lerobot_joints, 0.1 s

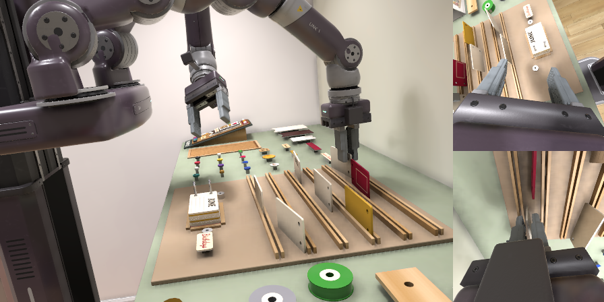R joints -12 69 8 53 0 49 97, 591 -77 59, 0 0 -100, -100 -8 0, 14. L joints -17 31 14 137 107 46 -34, 290 -40 169, -2 -71 -70, -84 39 -37, 70. Torso joints 752. Base. Camera 275 -832 292, 5 97 -23, 99 -9 -12
{"right_j1.pos": -12.0, "right_j2.pos": 69.0, "right_j3.pos": 8.3, "right_j4.pos": 53.1, "right_j5.pos": -0.4, "right_j6.pos": 49.4, "right_j7.pos": 97.5, "right_grip.pos": 15, "left_j1.pos": -16.8, "left_j2.pos": 30.9, "left_j3.pos": 14.2, "left_j4.pos": 137.0, "left_j5.pos": 107.1, "left_j6.pos": 46.0, "left_j7.pos": -34.5, "left_grip.pos": 75, "t1.pos": 751.5, "forward.pos": 0.0, "left.pos": 0.0, "turn_left.pos": 0.0}

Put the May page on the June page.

{"right_j1.pos": -12.0, "right_j2.pos": 68.9, "right_j3.pos": 8.4, "right_j4.pos": 53.2, "right_j5.pos": -0.4, "right_j6.pos": 49.0, "right_j7.pos": 97.5, "right_grip.pos": 15, "left_j1.pos": -16.8, "left_j2.pos": 31.0, "left_j3.pos": 14.2, "left_j4.pos": 137.0, "left_j5.pos": 107.0, "left_j6.pos": 46.0, "left_j7.pos": -34.4, "left_grip.pos": 75, "t1.pos": 751.6, "forward.pos": -0.1, "left.pos": 0.1, "turn_left.pos": 0.0}
